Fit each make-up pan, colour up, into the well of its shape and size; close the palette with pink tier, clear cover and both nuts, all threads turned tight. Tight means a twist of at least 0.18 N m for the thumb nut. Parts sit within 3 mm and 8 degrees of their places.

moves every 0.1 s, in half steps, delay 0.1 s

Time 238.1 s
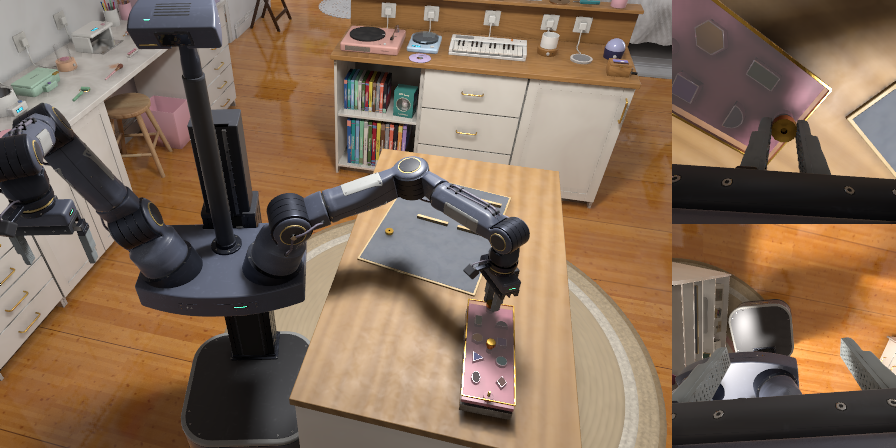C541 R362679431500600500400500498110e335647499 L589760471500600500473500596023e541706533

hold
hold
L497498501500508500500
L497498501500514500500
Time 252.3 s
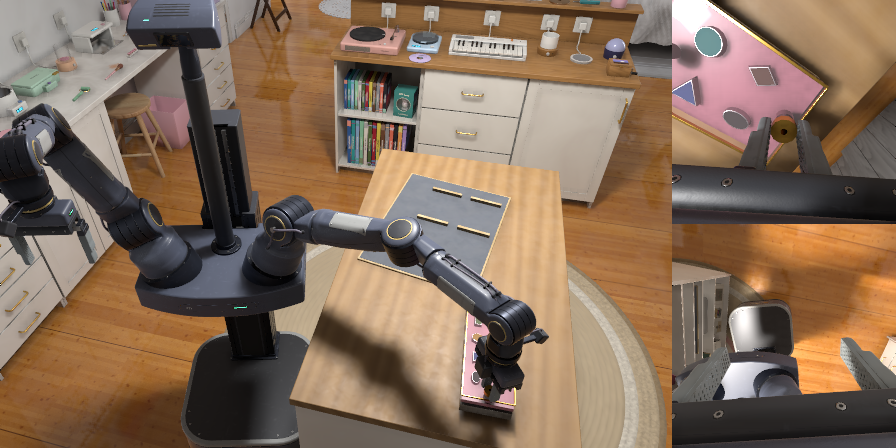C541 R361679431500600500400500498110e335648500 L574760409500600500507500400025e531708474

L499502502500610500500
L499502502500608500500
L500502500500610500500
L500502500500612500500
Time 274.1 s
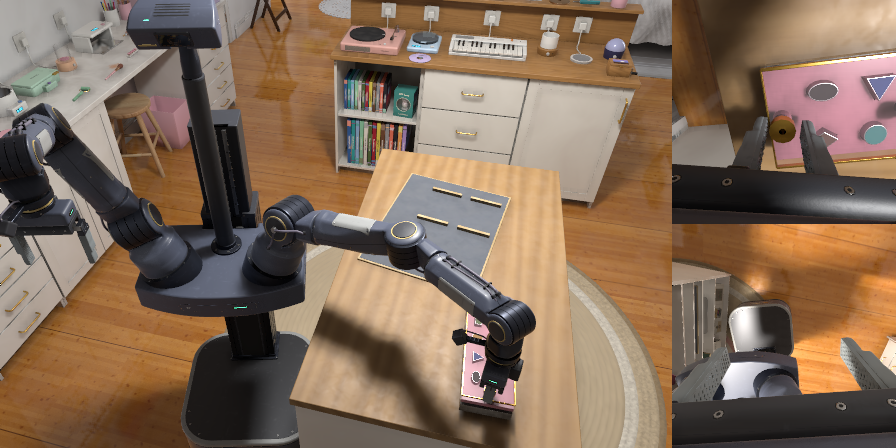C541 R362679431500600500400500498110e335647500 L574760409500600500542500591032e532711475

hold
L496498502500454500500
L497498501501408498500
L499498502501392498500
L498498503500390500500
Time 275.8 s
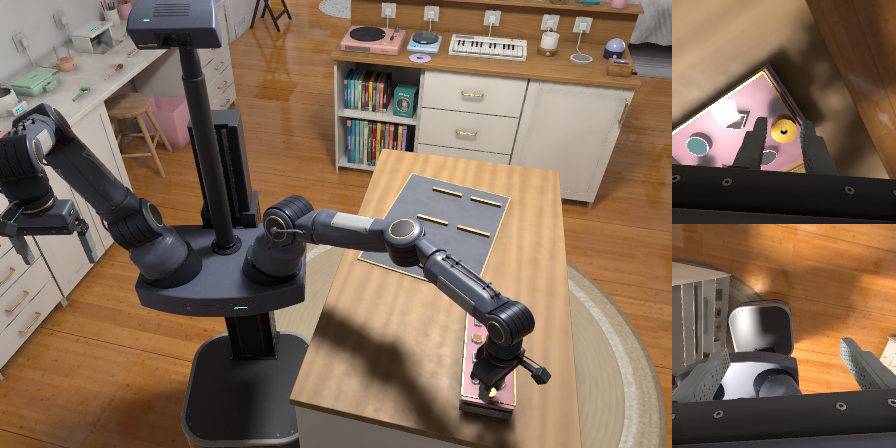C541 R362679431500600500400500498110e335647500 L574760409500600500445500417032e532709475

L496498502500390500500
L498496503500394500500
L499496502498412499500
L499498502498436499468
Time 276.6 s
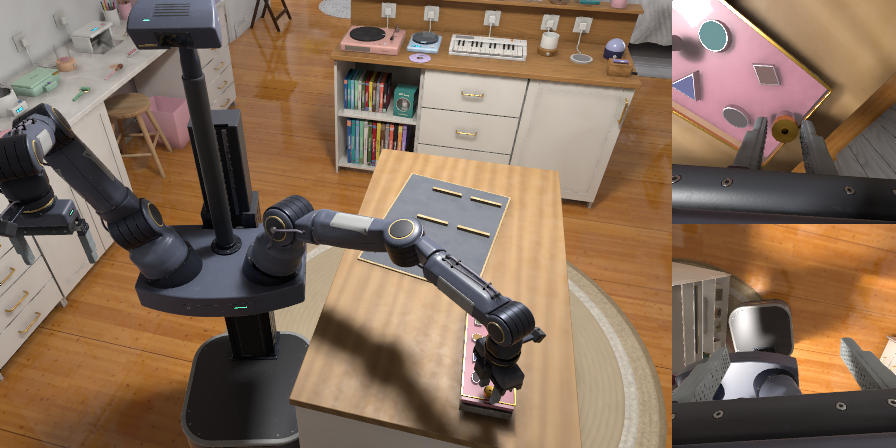C541 R361679431500600500400500498110e335648500 L574761409500600500534500406024e532708475

hold
hold
hold
L498496503500546500500
L498498503500592500500
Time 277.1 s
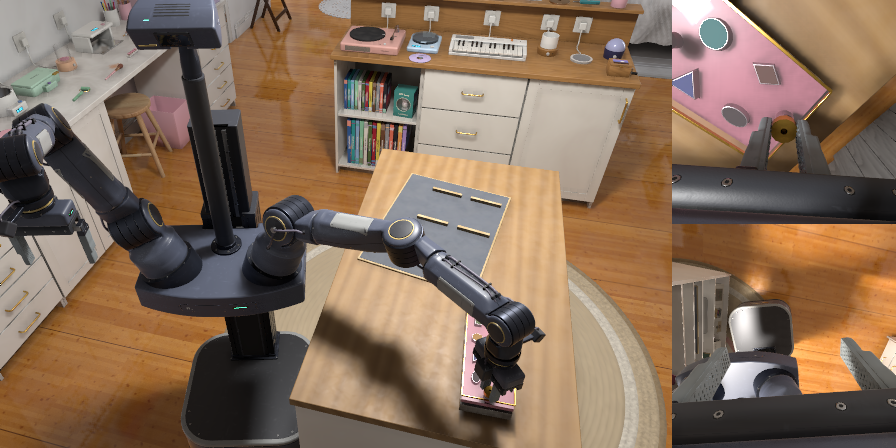C541 R361679431500600500400500498110e335648500 L574761409500600500523500403023e532709475

L498498503500610500500
L498496503500610500500
L498496503500612500500
L498498503500612500500
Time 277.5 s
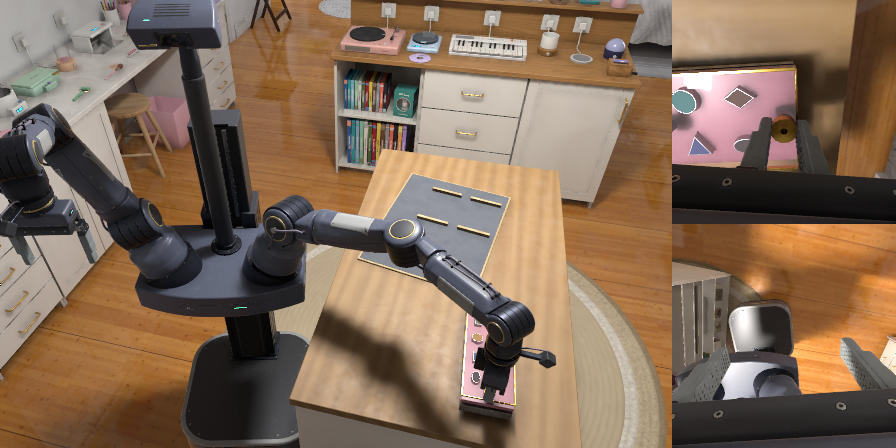C541 R362679431500600500400500498110e335648500 L574761409500600500445500416023e532709475

L498498503500612500500
L498498503500612500500
L498498503500610500500
L498496503500612500500
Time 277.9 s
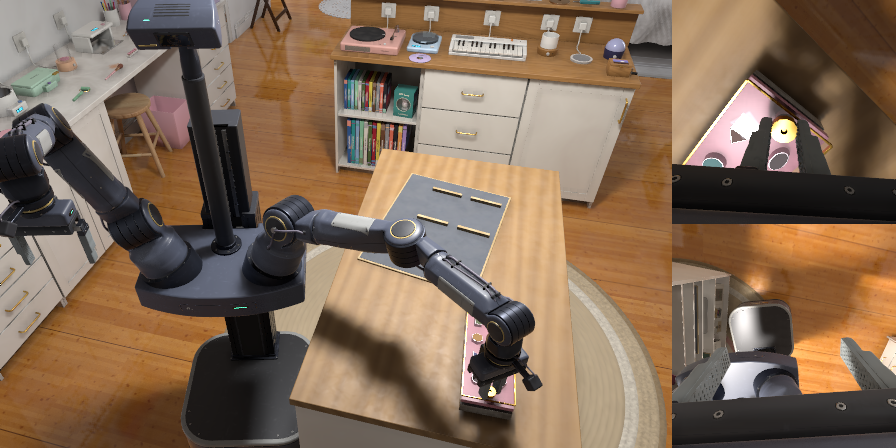C541 R362679431500600500400500498110e335647500 L574761409500600500401500483023e532710475

L496496502500612500500
L496498502500612500500
L496498502500612500500
L496498502500612500500
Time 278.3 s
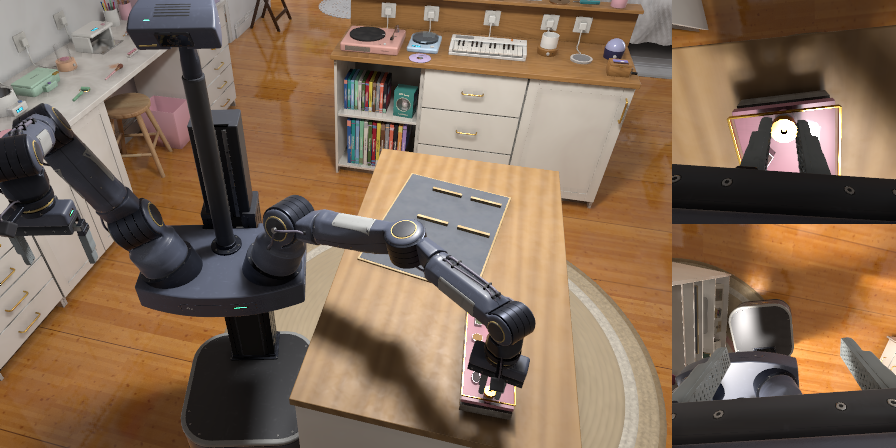C541 R362679431500600500400500498110e335647500 L574761409500600500420500560023e532710475

L496498502500612500500
L496496502500612500500
L496498502500610500500
L496498502500606500500
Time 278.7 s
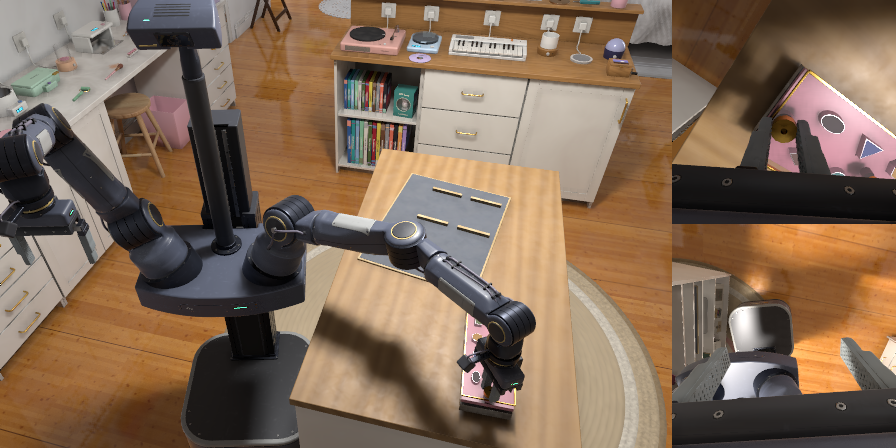C541 R362679431500600500400500498110e335647500 L574761409500600500490500599023e532711475

L495496504500588500500
L495496504500564500510
L495496504500540500509
L495496504500520500500
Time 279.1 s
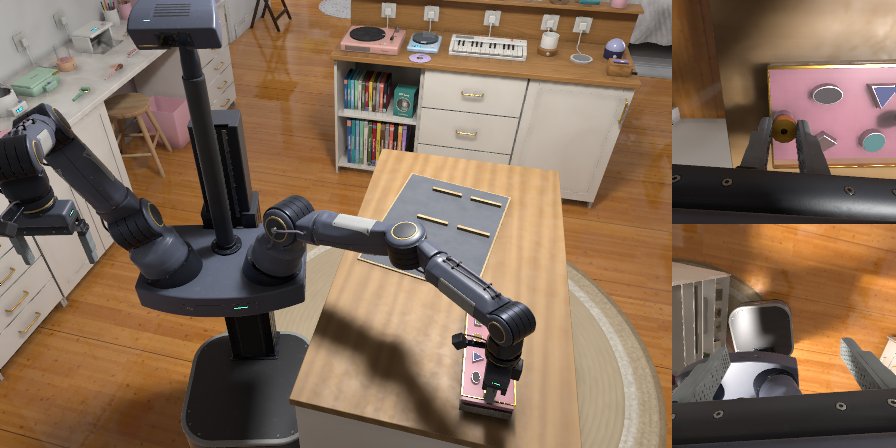C541 R362679431500600500400500498110e335647500 L574761409500600500539500592023e532711475

hold
L497498501500502500500
hold
hold
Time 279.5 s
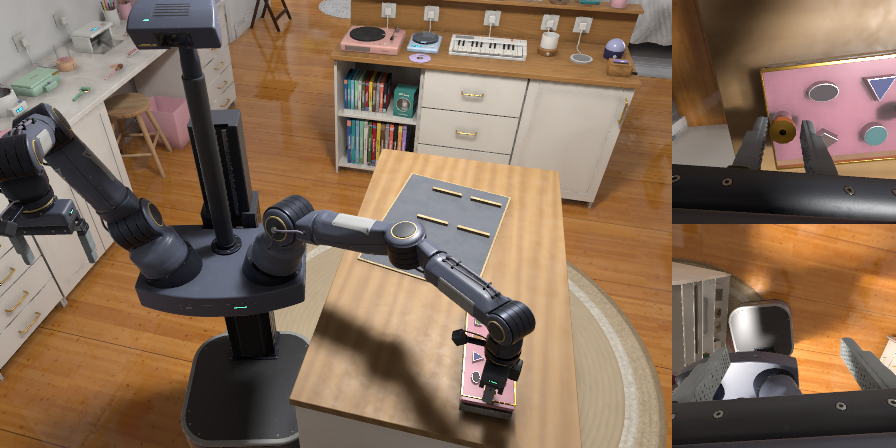C541 R362679431500600500400500498110e335647500 L574761409500600500542500591032e532711475

hold
L498496503
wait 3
L499498502501454498500
L499498502501408498500
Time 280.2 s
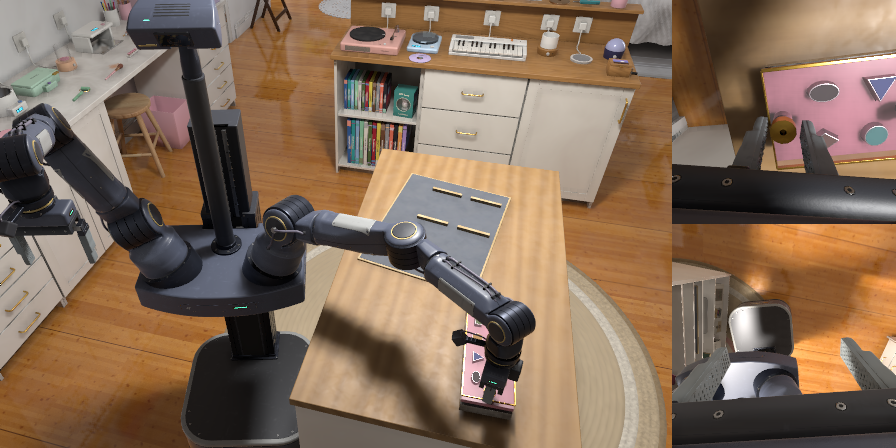C541 R361679431500600500400500498110e335647500 L574761409500600500539500592032e532711475

L496498502500390500500
L498498503498390499500
L498496503498388499500
L497496501500388500500
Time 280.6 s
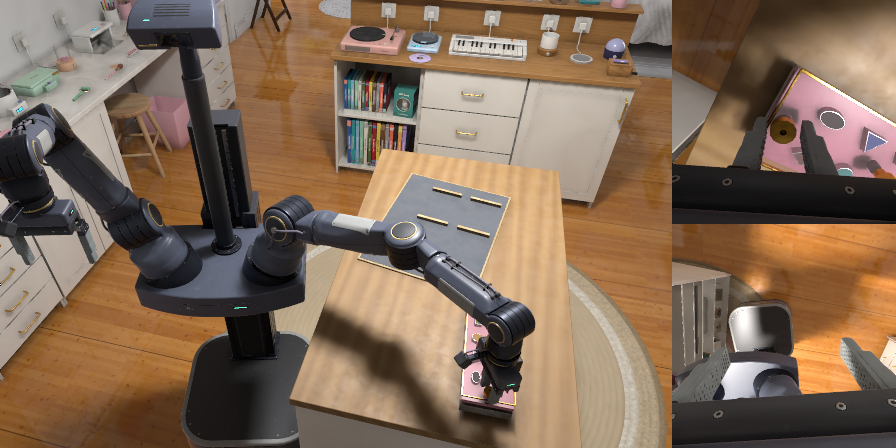C541 R362679431500600500400500498110e335647500 L574761409500600500462500592032e533711475

L497498501500388500500
L497498501500390500500
L498496503500388500500
L498496503500388500500e496492500
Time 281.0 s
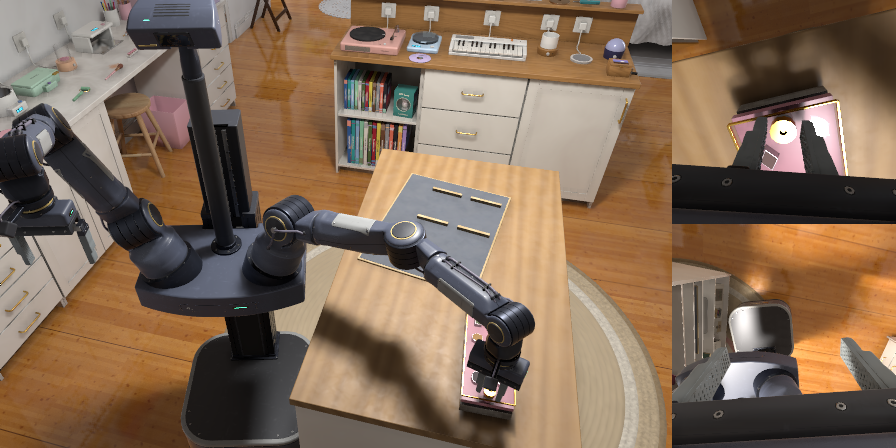C541 R362679431500600500400500498110e335647500 L574761409500600500406500535032e532710475

L498498503500390500500
L499498502498388499500
L497498501498388499500
L498496503500390500500
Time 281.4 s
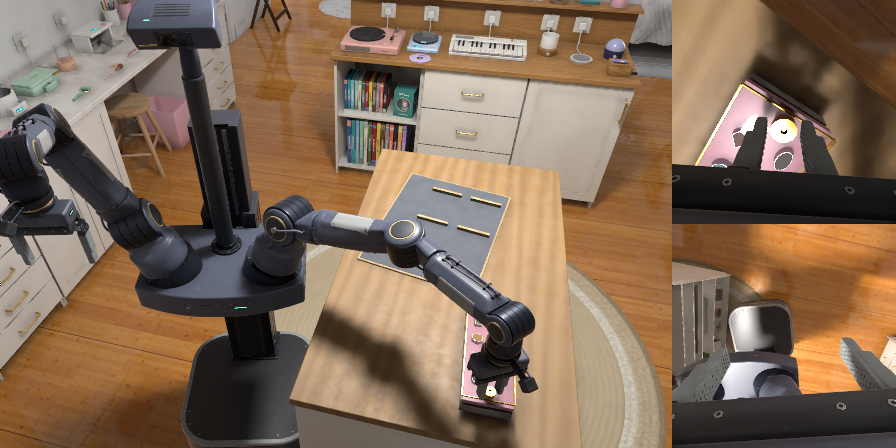C541 R362679431500600500400500498110e335648500 L574761409500600500416500446032e532709475

L496498502500390500500
L496498502500388500500
L498498503500388500500
L499496502500392500500
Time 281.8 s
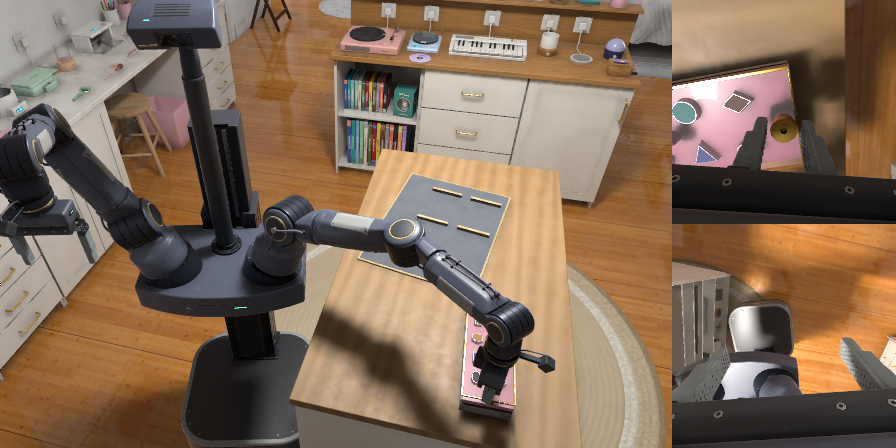C541 R362679431500600500400500498110e335648500 L574761409500600500481500402032e532709475

L499498502500410500500
L498498503498434499468
L498498503498460499500
L498496503500482500500
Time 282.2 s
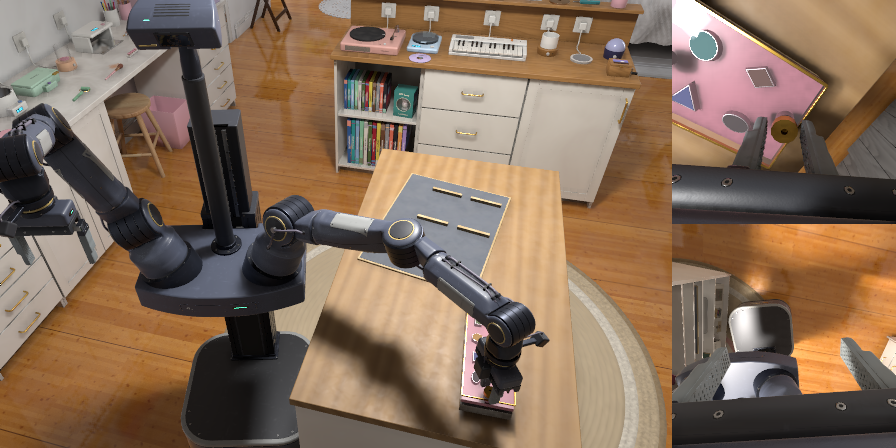C541 R362679431500600500400500498110e335648500 L574761409500600500530500405032e532708475

L497498501500494500500
L498498503500498500500
hold
hold
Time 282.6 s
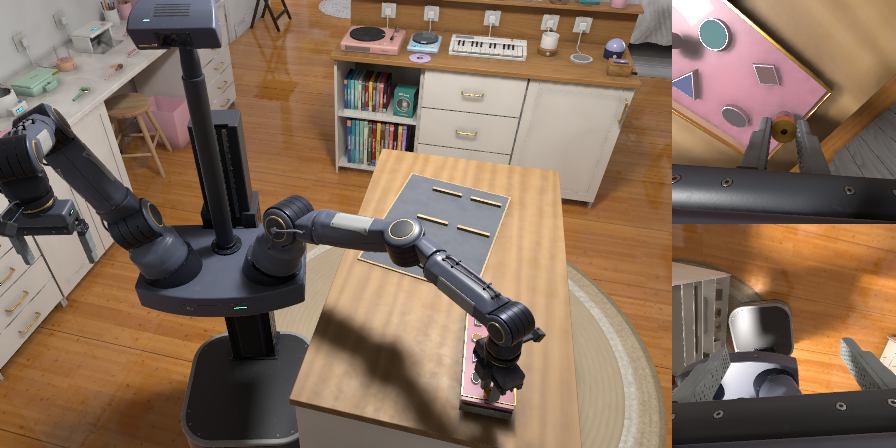C541 R361679431500600500400500498110e335648500 L574761409500600500535500406023e532709475

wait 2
L498498503500546500500
L498498503500592500500
L498498503500608500500
L498498503500608500500
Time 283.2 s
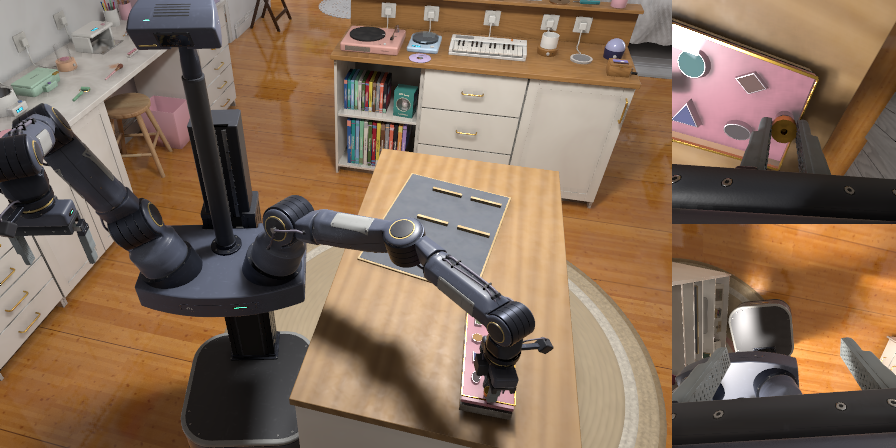C541 R361679431500600500400500498110e335648500 L574761409500600500482500402023e532709475

L498498503500610500500
L498498503500612500500
L498498503500610500500
L498498503500610500500
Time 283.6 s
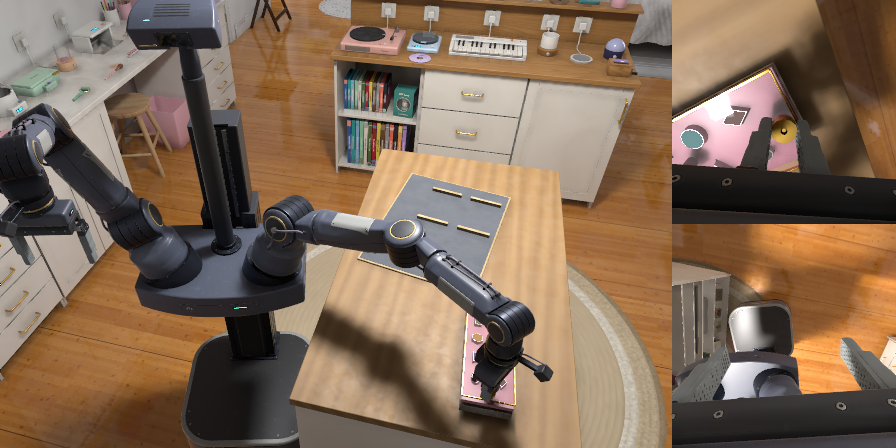C541 R361679431500600500400500498110e335648500 L574761409500600500416500445023e532710475

L498498503500610500500
L498498503500610500500
L498498503500610500500
L498498503501608498500
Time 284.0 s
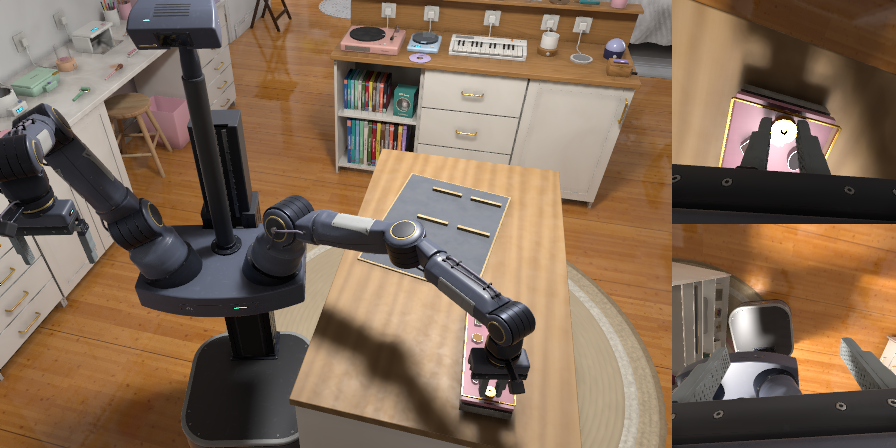C541 R361679431500600500400500498110e335648500 L574761409500600500403500524023e532710475

L498498503501586498500
L498498503500566500500
L498498503500556500500
L498498503500556500500
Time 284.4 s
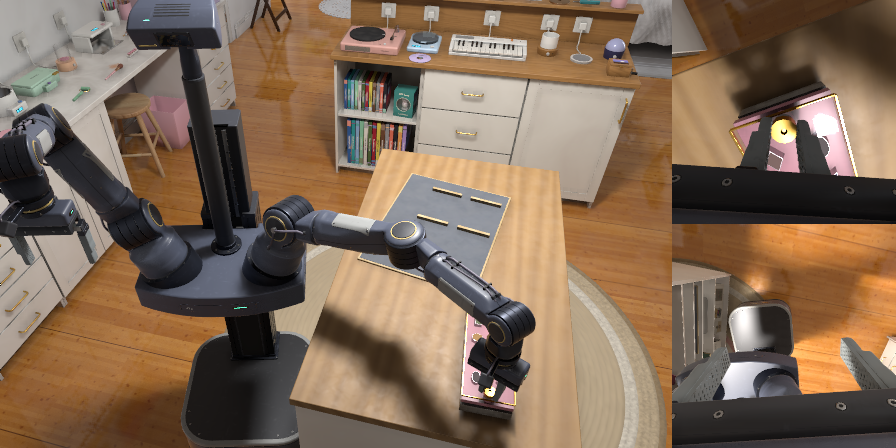C541 R361679431500600500400500498110e335648500 L574761409500600500429500570023e532710475

L498498503500554500500
L498498503500552500500
L498498503500532500500
hold
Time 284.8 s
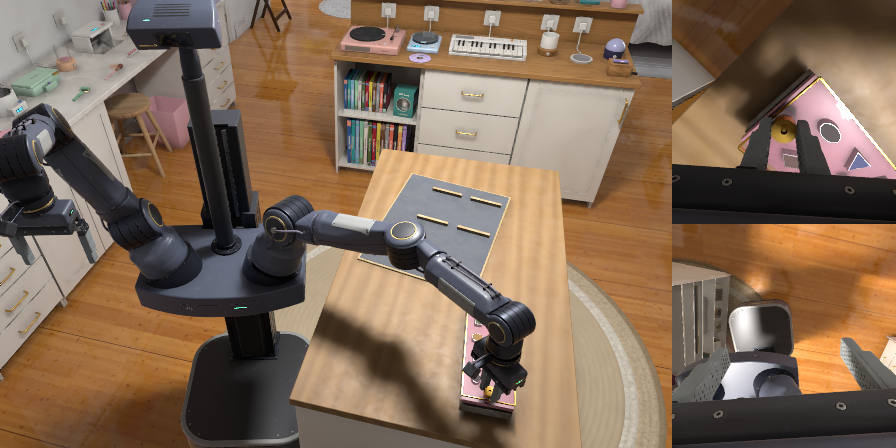C541 R361679431500600500400500498110e335648500 L574761409500600500456500590023e532711475

hold
L496498502500502500513
hold
hold
hold
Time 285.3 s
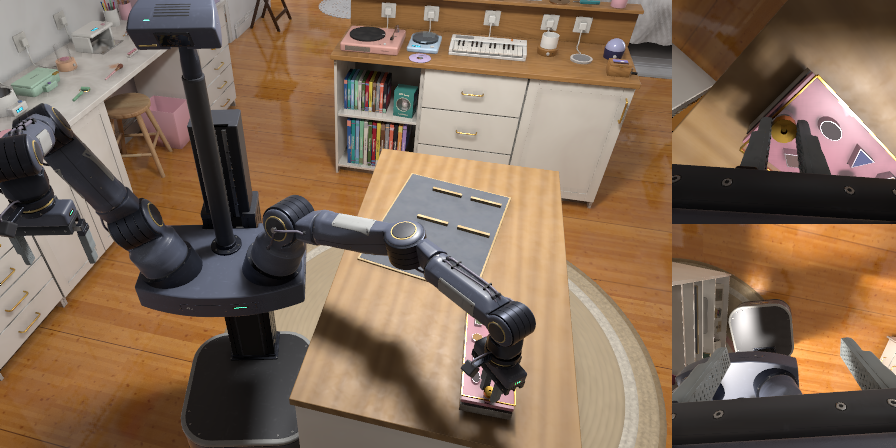C541 R362679431500600500400500498110e335648500 L574761409500600500457500590030e532711475

hold
hold
L498494503
L498484503
L496472502500500500508
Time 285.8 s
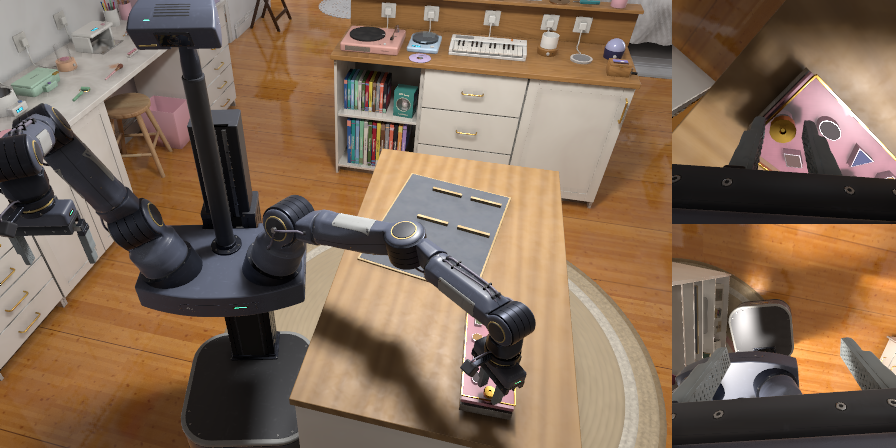C541 R362679431500600500400500498110e335648500 L574760409500600500457500590036e532710475

L496452502
L494434506501500498524
L487422513
L477418521
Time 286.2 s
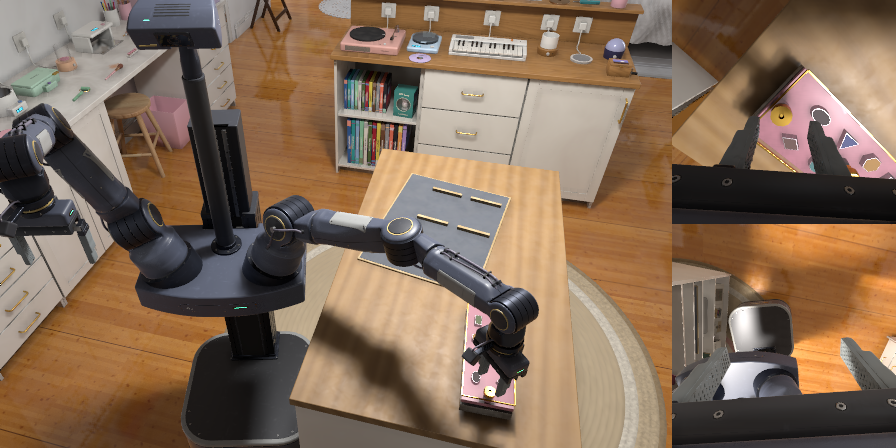C541 R361679431500600500400500498110e335648500 L573747410500600500457500590060e530704474

L472424530
L467436534
L470456529e507466542
L480474521e502476527
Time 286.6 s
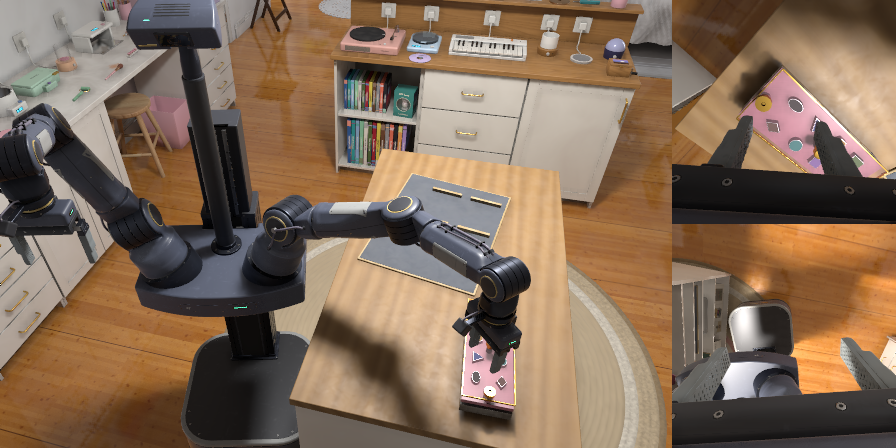C541 R361679431500600500400500498110e335648500 L567734416501600500457500590060e531696483

L488486511
hold
hold
hold
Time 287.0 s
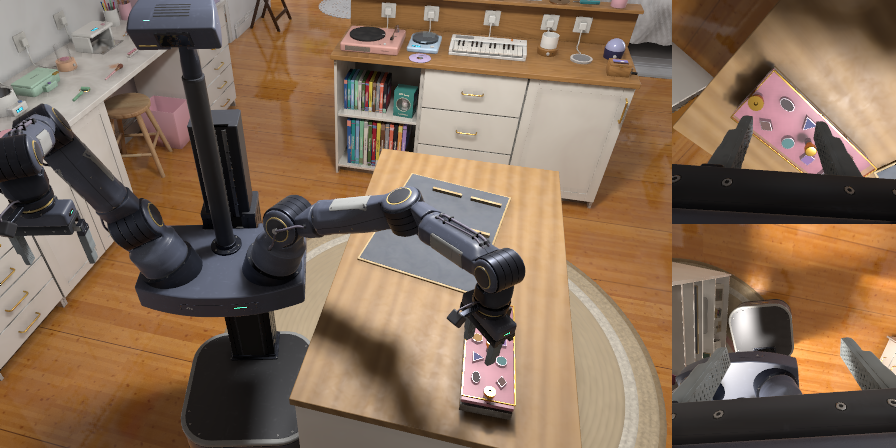C541 R362679431500600500400500498110e335648499 L566733417500600501457500590060e531694484

hold
hold
hold
hold
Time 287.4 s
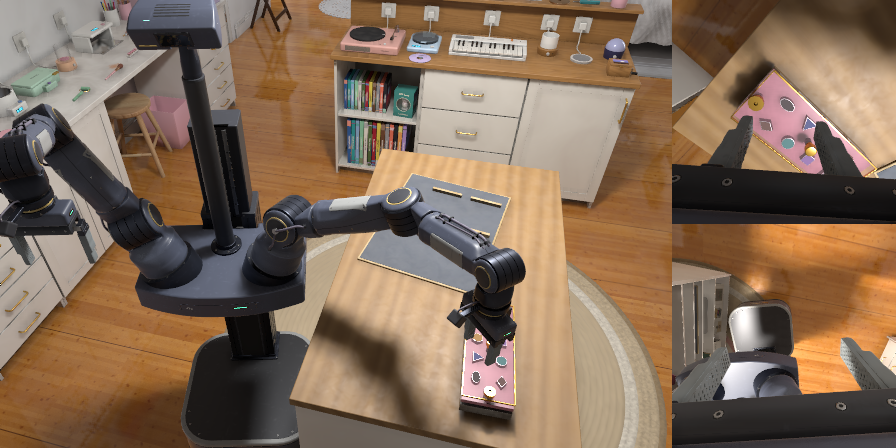C541 R362679431500600500400500498110e335648500 L566733417500600501457500590060e531694484

hold
hold
hold
hold
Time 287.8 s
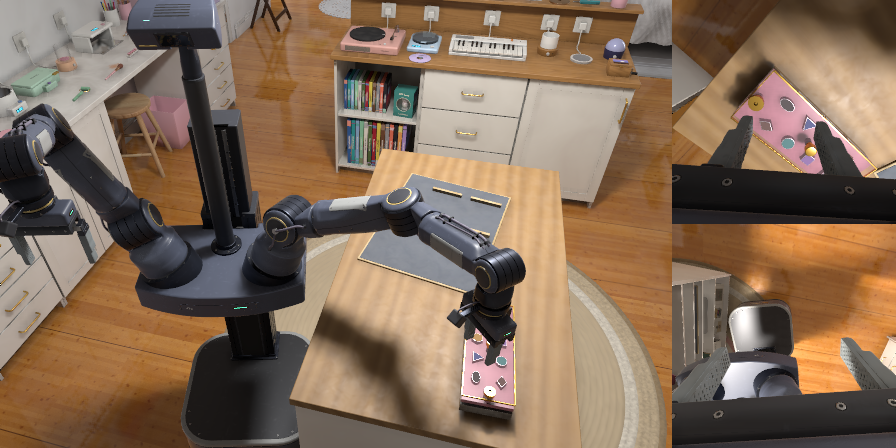C541 R361679431500600500400500498110e335648500 L566733417500600501457500590060e531694484

done
